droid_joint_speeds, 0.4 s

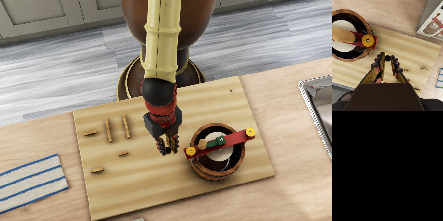R joints -7 21 36 82 14 31 -48, 670 113 1073, 16 14 -98, 69 -72 1, 17. Torso joints 410. Base. Camera 1034 135 2141, -41 -4 -91, -18 98 4

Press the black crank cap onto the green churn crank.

[-0.02, -0.20, -0.15, -0.01, 0.03, 0.48, -0.65, 1.00, 0.000, 0.000, 0.000, 0.000]
